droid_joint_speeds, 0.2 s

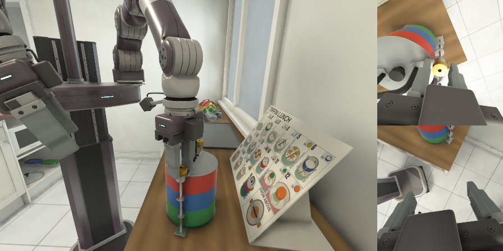R joints -4 18 36 82 33 44 -105, 478 -73 1142, 3 39 -92, 100 -9 0, 94. L joints -9 49 18 67 0 46 20, 554 114 1051, 0 0 -100, 20 -98 0, 34. Torso joints 884. Base. Camera 820 -72 1250, -75 59 -30, 61 79 1

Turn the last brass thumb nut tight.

[0.00, 0.00, 0.00, 0.00, 0.00, 0.00, 0.00, 0.00, 0.00, -0.01, 0.01, 0.01, 0.00, -0.01, 1.97, 0.64, 0.000, 0.000, 0.000, 0.00]
